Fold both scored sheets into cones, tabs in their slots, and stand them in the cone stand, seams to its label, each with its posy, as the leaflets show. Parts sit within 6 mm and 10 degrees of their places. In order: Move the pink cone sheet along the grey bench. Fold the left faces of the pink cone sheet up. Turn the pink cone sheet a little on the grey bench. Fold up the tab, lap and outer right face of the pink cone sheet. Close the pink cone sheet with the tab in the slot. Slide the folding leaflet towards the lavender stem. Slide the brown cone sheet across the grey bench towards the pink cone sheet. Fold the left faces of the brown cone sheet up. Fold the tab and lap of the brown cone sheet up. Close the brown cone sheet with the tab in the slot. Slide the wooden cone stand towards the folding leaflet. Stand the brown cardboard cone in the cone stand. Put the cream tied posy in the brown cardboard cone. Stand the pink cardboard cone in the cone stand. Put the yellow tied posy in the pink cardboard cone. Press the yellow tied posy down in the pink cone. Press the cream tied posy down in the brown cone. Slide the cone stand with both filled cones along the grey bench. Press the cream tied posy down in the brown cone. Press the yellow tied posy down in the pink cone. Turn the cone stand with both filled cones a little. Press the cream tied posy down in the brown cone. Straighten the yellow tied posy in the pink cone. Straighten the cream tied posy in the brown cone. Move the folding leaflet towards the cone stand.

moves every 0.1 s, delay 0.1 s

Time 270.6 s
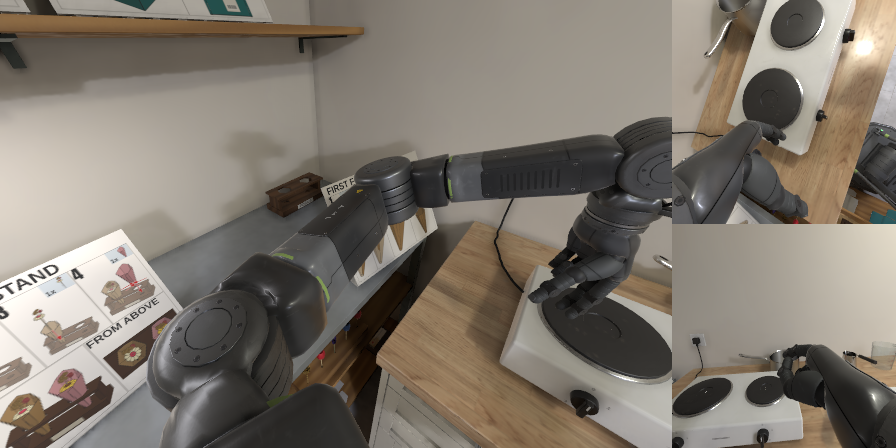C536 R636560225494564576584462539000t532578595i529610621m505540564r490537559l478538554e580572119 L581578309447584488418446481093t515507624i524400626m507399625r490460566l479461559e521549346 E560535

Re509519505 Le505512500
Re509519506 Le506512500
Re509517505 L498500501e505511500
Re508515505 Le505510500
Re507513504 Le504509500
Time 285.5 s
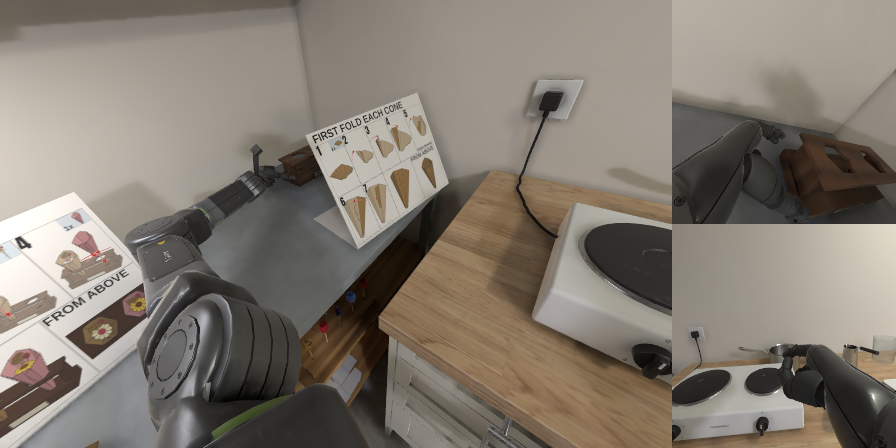C538 R626543219494564576584462539000t532578595i529610621m505540564r490537559l478538554e579571118 L442600458560541568575500434096t515511623i524396625m507396625r490460566l479461560e415571333 E560535

hold
hold
L503499501
L506499505
L509498509
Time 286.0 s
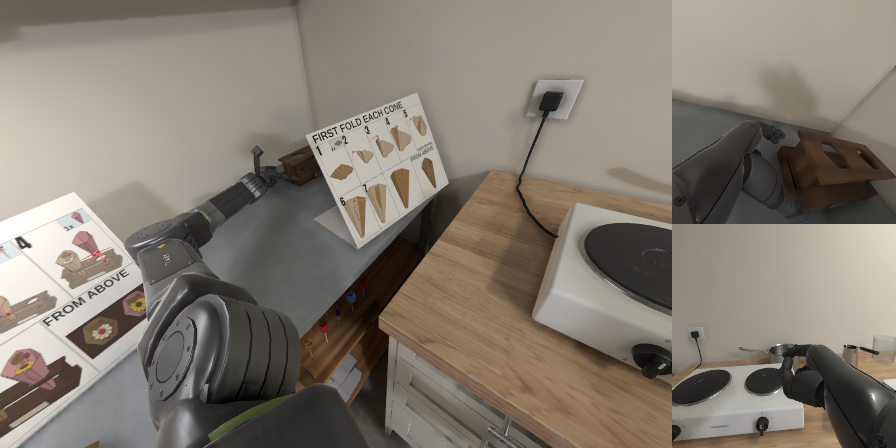C538 R626543219494564576584462539000t532578595i529610621m505540564r490537559l478538554e579571118 L443600458561540568575500433096t515511623i524396625m507396625r490460566l479461560e416571334 E560535

L510498510
L511499509
L509499508
L507498506
L506498505
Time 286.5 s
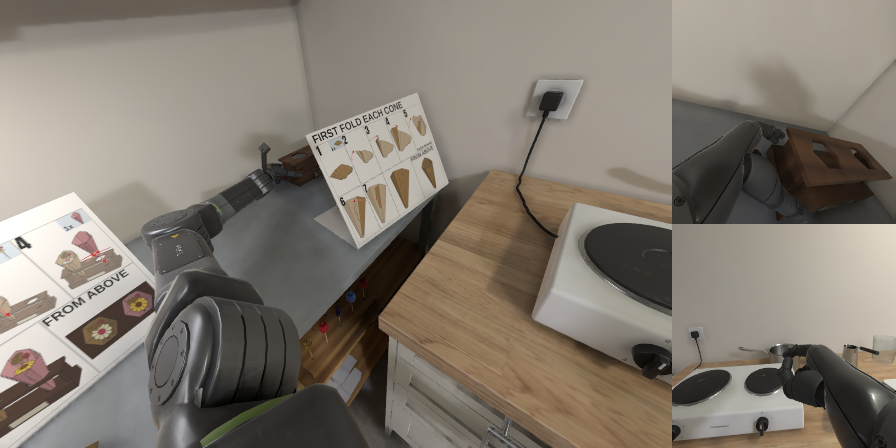C538 R626543219494564576584462539000t532578595i529610621m505540564r490537559l478538554e579571118 L448600463561541568575500433096t515511623i524396625m507396625r490460566l479461560e420569338 E560535

L504498503
L503498501
hold
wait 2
Lt500491501i500507501m500505500
hold
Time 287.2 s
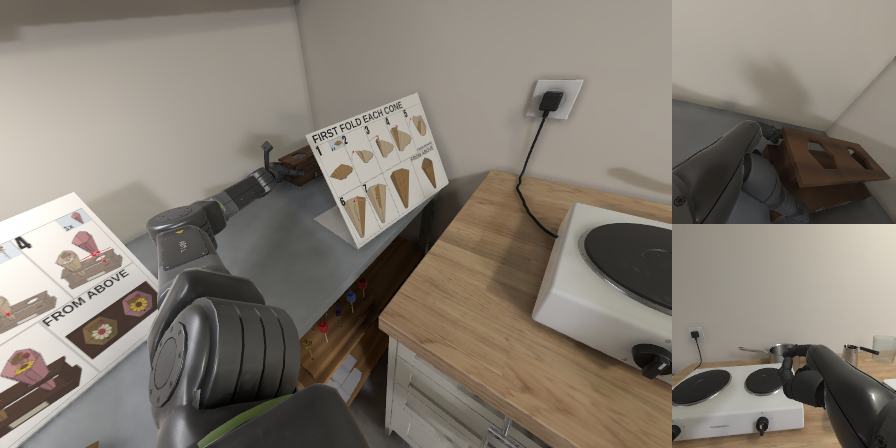C538 R626543219494564576584462539000t532578595i529610621m505540564r490537559l478538554e579571118 L449600464561540568575500434096t515510623i524396625m507396625r490460566l479461560e422569339 E560535

Li500506500m500505500
Lt500495500i500504500m500505500
Lt500495500i500504500m500505500
Lt500495500i500504500m500505500
Lt500495500i500504500m500505500
